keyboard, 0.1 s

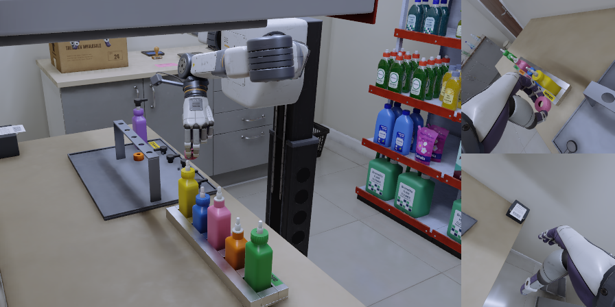R -499 316 1736, 0 100 0, -90 0 -43, 96, tips 15 -12 123, 21 106 124, 4 106 125, -13 107 122, -28 104 102. L -94 479 1145, 0 100 -1, -12 1 99, 23, tips 15 -27 124, 24 -66 125, 6 -63 125, -10 -41 57, -22 -41 52. Base. Camera 640, 1 39 92, 100 -1 0

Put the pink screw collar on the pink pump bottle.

L> d13 r4 s18 q2 x15
